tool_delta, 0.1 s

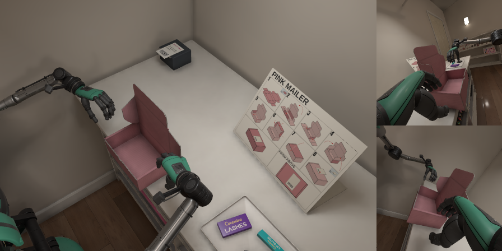R -99 901 588, -32 90 29, -32 -39 86, 55, tips 15 12 124, 21 81 125, 4 82 125, -13 82 122, -28 85 110. L -350 903 849, 35 79 -50, -83 51 22, 50, tips 15 -15 125, 21 -80 125, 4 -81 125, -12 -82 122, -27 -84 110. Base. Camera 1820, -2 75 66, 100 2 0

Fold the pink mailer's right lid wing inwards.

R493494493493507516501t500500500i500500500m500500500r500500500l500500500 L510508502497490516502t500502500i500499500m500501500r500501500l500501500 B500500500
